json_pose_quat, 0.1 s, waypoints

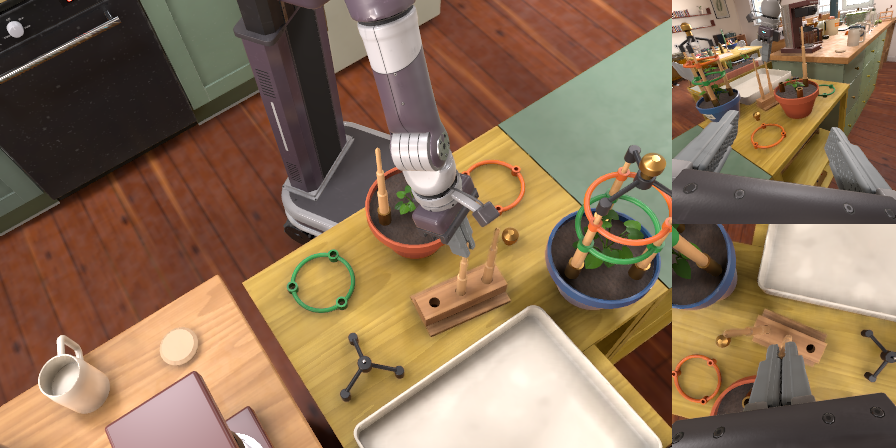R 492 -469 999, 33 -3 -94, -12 -99 -1, 6. L 326 62 1042, 17 -97 -19, -94 -10 -32, 94. Base. Camera 623 -911 1876, -33 39 -86, 88 46 -12
{"right": {"position": [0.492, -0.469, 0.999], "rotation": [0.007, 0.983, -0.060, 0.170], "gripper": 0.006}, "left": {"position": [0.326, 0.062, 1.042], "rotation": [0.322, 0.499, -0.586, 0.551], "gripper": 0.094}, "base": [0.000, 0.000, 0.000]}

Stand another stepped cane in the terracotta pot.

{"right": {"position": [0.492, -0.469, 1.007], "rotation": [0.006, 0.984, -0.054, 0.171], "gripper": 0.000}, "base": [0.001, 0.000, 0.001]}
